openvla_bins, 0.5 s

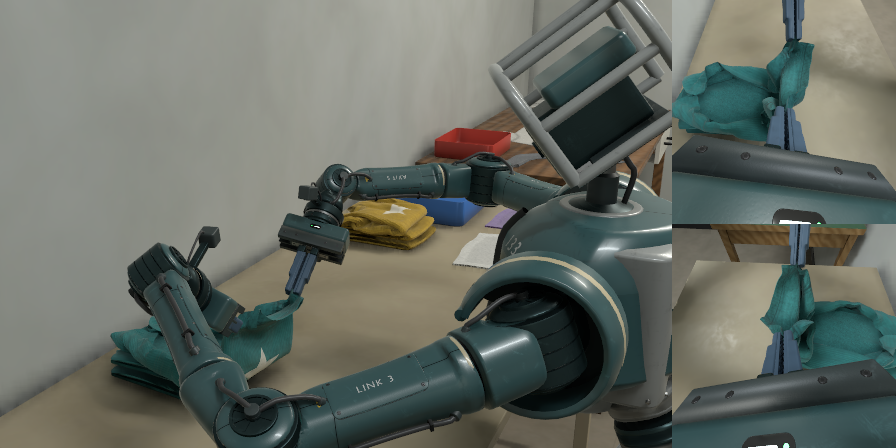R -68 104 1369, -32 82 -47, -95 -26 19, 3. L -155 146 1240, 33 40 85, 80 36 -48, 3. Base. Camera 676, 0 -95 -30

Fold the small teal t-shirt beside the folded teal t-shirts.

128 125 131 126 134 124 6 124 126 126 125 124 121 7 128 128 128
